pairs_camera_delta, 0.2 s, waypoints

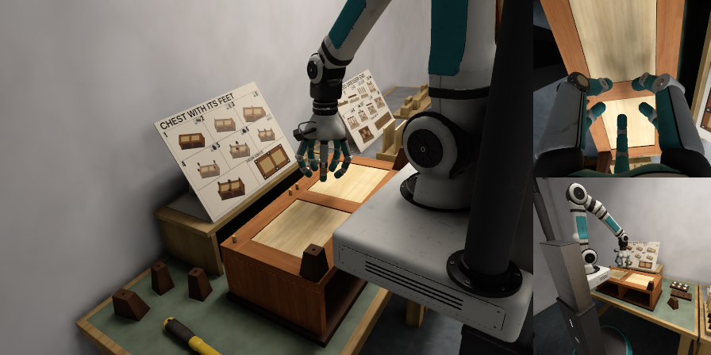R 144 -18 967, 3 92 40, 15 -40 91, 57, tips 0 -36 146, 35 -11 146, 21 29 146, -21 29 147, -34 -11 147. Base. Camera 1457, -11 -88 -46

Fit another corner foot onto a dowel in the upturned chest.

position x=-55 y=+23 z=-25 rotation rx=-1.2 ry=-6.7 rz=-3.2 grip=-1 thumb thumb_x=+0 thumb_y=+0 thumb_z=+0 index index_x=+0 index_y=+0 index_z=+0 middle middle_x=+0 middle_y=+0 middle_z=+0 ring ring_x=+0 ring_y=+0 ring_z=+0 little little_x=+0 little_y=+0 little_z=+0 | base forward=+0 left=+0 turn_left=+0.0
